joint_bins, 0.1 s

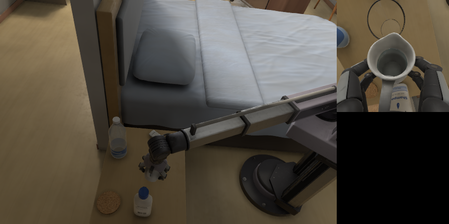R joints -60 230 235 -9 -92 -136, 551 791 670, 12 -11 -99, -96 -28 -8, 58, tips 19 -38 146, 18 36 146, -18 37 146, -18 -40 146. Torso joints 583. Camera 258 1239 1647, 34 -58 -74, -79 -60 10

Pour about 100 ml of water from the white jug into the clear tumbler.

130 129 129 130 131 135 87 128 128 128 128 128 128 128 128 128 128 128 128 128
